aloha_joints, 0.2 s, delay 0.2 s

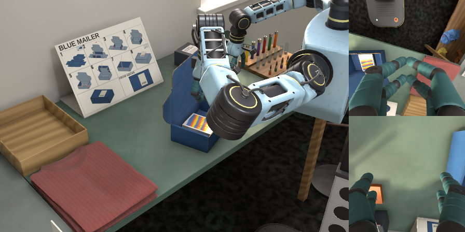R joints 90 61 -106 109 81 -72 -37, 460 -266 935, 7 0 -100, 7 100 0, 112, tips 19 -66 131, 19 65 131, -19 65 131, -19 -66 131. L joints 132 78 -110 137 112 -99 -32, 318 257 1131, 0 0 -100, 1 100 0, 0, tips 19 6 130, 19 -7 131, -19 -7 130, -19 6 130. Torso joints 758. Base. Camera -128 1197 1807, 41 -70 -58, -86 -51 0
[2.308, 1.362, -1.915, 2.383, 1.949, -1.725, -0.555, 0.00, 0.019, 0.006, 0.130, 0.019, -0.007, 0.131, -0.019, -0.007, 0.130, -0.019, 0.006, 0.130, 1.571, 1.072, -1.853, 1.895, 1.421, -1.256, -0.652, 1.00, 0.019, -0.066, 0.131, 0.019, 0.065, 0.131, -0.019, 0.065, 0.131, -0.019, -0.066, 0.131, 0.758, 0.000, 0.000, 0.000]

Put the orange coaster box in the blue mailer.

[2.304, 1.362, -1.918, 2.385, 1.943, -1.722, -0.554, 0.00, 0.019, 0.003, 0.129, 0.019, -0.004, 0.129, -0.019, -0.003, 0.129, -0.019, 0.003, 0.129, 1.505, 1.044, -1.826, 1.436, 1.517, -1.164, -1.042, 1.00, 0.019, -0.066, 0.131, 0.019, 0.065, 0.132, -0.019, 0.065, 0.131, -0.019, -0.066, 0.131, 0.760, 0.000, 0.000, 0.000]
